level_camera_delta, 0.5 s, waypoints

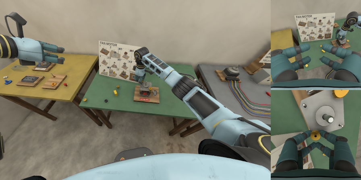R 35 509 480, 0 100 -1, -42 -1 -91, 15, tips 18 -16 130, 19 15 130, -19 5 127, -19 -4 126. L -302 206 350, 35 57 74, 90 0 -43, 24, tips 19 20 109, 19 -20 109, -19 -20 109, -19 20 109. Base. Camera 1443, 0 79 61, 100 0 0

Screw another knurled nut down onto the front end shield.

R502500508502548500486t501525486i500465479m500476484r500523484 L499500500500500500500t500500500i500500500m500500500r500500500 B500500500
